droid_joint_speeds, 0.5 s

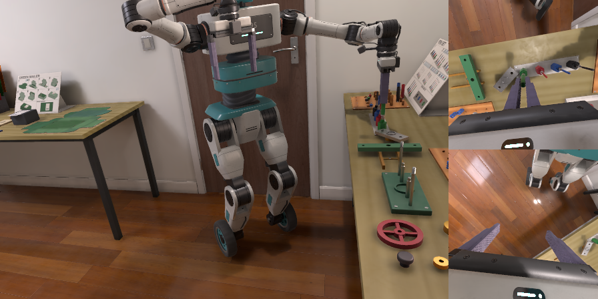R joints 121 50 -98 113 -66 97 -117, 388 -209 1076, 0 0 -100, 0 100 0, 128. L joints 62 52 -57 86 72 -98 76, 507 349 875, 0 0 -100, -74 68 0, 13. Torso joints 360. Base. Camera 1389 -687 1264, -86 34 -39, 42 90 -13

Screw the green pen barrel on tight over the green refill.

[0.00, 0.00, 0.00, 0.00, 0.00, 0.00, 0.00, 0.00, -0.01, 0.00, 0.00, 0.00, -0.01, 0.02, 0.00, 1.00, 0.000, 0.000, 0.000, 0.000]
